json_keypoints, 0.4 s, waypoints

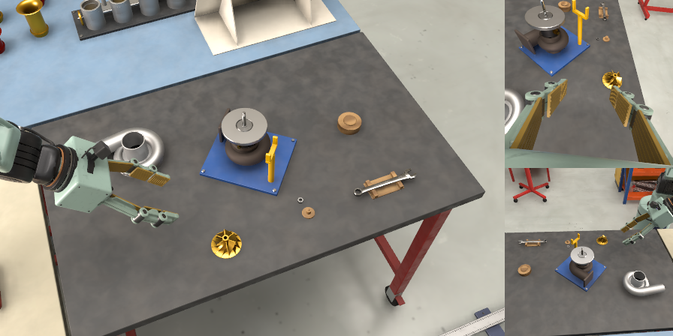R 473 -386 133, -7 -68 -73, -99 10 0, 93. Base. Camera -173 -367 1123, 54 -19 -82, -36 -93 -2
{"arm": {"points": [481.2, -304.6, 221.0, 529.0, -391.3, 132.9, 416.9, -380.0, 132.8]}, "base": [0.0, 0.0, 0.000]}

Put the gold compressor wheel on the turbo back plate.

{"arm": {"points": [426.8, -377.4, 174.2, 441.5, -474.0, 87.7, 347.3, -434.3, 87.9]}, "base": [0.0, -0.2, 0.000]}
